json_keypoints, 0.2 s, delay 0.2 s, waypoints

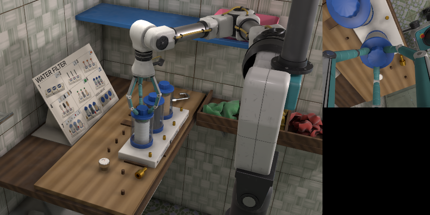R 453 -309 975, 0 1 -100, -53 85 1, 37, tips 0 -23 198, 23 12 199, -22 14 199. Base. Camera -25 841 1702, 29 -82 -50, -93 -36 5
{"arm": {"points": [453.1, -309.9, 1095.4, 468.0, -333.1, 975.3, 438.1, -285.1, 975.6], "thumb": [0.0, -22.8, 198.5], "index": [23.0, 11.5, 199.3], "middle": [-21.5, 13.5, 199.0]}, "base": [0.0, 0.0, 0.000]}

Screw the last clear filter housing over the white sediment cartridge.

{"arm": {"points": [453.0, -310.1, 1095.9, 443.7, -327.9, 975.8, 461.8, -290.0, 976.1], "thumb": [0.0, -5.9, 193.5], "index": [-4.2, -0.3, 190.4], "middle": [1.4, -1.5, 190.0]}, "base": [0.1, -0.3, 0.000]}
